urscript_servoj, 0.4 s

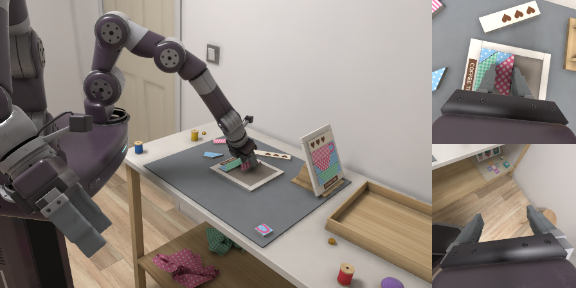R joints 66 -10 5 148 76 35 22, 286 -383 1096, 67 -12 -73, 31 -85 42, 94. L joints 12 14 86 45 -69 22 -77, 504 359 839, 35 43 -84, 78 -62 1, 36. Torso joints 712. Base. Camera 486 -745 1432, -9 90 -44, 99 12 5
servoj([1.1473, -0.1832, 0.0877, 2.5800, 1.3229, 0.6184, 0.3804]) # right
rq_move(0) # right
servoj([0.2011, 0.2506, 1.4959, 0.7822, -1.2062, 0.3838, -1.3477]) # left
rq_move(159) # left
set_torso([0.712])
set_base([0.000, 0.000, 0.0000])

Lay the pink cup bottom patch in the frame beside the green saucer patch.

servoj([0.2030, 0.2517, 1.4929, 0.7839, -1.2049, 0.3833, -1.3509]) # left
rq_move(118) # left
set_base([0.000, 0.000, 0.0001])
